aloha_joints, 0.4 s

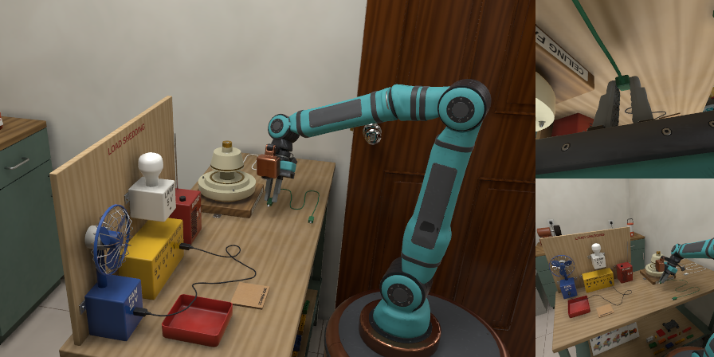R joints 17 -11 124 29 74 -105, 509 -27 67, 7 47 -88, -98 20 3, 15. Camera 241 1446 792, 17 -90 -40, -98 -20 3
[0.295, -0.199, 2.160, 0.511, 1.298, -1.829, 0.13]

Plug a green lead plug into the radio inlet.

[0.091, -0.262, 2.191, 0.406, 1.032, -1.182, 0.00]
